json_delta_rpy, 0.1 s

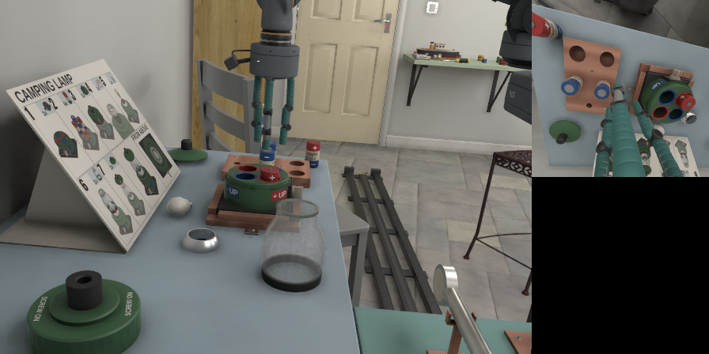R 625 -76 111, 0 0 -100, -80 60 0, 49. Camera 590 985 406, 3 -94 -34, -100 -6 7

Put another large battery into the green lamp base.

{"arm": {"position": {"x": 0.9, "y": -10.9, "z": -2.7}, "rotation": {"roll": 0.0, "pitch": 0.1, "yaw": 3.2}}}
